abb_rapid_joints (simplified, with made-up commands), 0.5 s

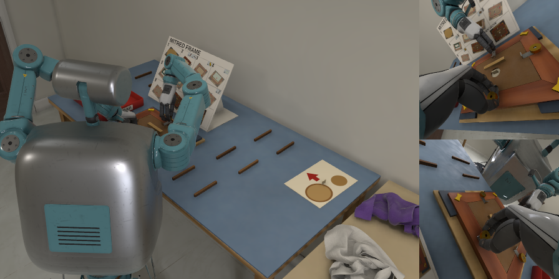R joints 115 15 -100 44 130 -113 -126, 585 -165 59, 0 0 -100, -94 35 0, 17, tips 15 30 124, 24 63 125, 6 62 125. L joints 145 9 -113 127 71 -61 106, 441 -27 59, 0 0 -100, -94 34 0, 16, tips 15 -30 124, 24 -60 125, 6 -63 125. Torso joints 126. Base. Camera -851 -381 973, 81 3 -58, 3 -100 0
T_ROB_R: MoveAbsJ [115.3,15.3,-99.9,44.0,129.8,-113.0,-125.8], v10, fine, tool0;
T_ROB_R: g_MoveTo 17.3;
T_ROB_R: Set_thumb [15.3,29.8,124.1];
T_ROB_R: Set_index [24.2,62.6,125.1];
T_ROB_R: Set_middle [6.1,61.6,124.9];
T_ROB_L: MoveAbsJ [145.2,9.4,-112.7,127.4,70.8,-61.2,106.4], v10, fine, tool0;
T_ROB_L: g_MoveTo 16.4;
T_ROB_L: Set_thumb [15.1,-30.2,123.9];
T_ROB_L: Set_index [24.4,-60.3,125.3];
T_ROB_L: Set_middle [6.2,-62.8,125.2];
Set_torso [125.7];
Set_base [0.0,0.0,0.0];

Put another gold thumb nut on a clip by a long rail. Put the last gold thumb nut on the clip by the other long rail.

T_ROB_R: MoveAbsJ [114.8,15.5,-99.9,44.1,129.5,-112.6,-126.0], v20, fine, tool0;
T_ROB_R: g_MoveTo 2.8;
T_ROB_R: Set_thumb [16.3,44.6,120.0];
T_ROB_R: Set_index [22.9,55.6,123.0];
T_ROB_R: Set_middle [5.8,54.0,122.0];
T_ROB_L: MoveAbsJ [144.4,9.1,-113.3,127.6,69.4,-61.2,107.2], v20, fine, tool0;
T_ROB_L: g_MoveTo 1.7;
T_ROB_L: Set_thumb [15.5,-44.9,119.3];
T_ROB_L: Set_index [23.0,-55.0,123.5];
T_ROB_L: Set_middle [6.0,-53.4,121.3];
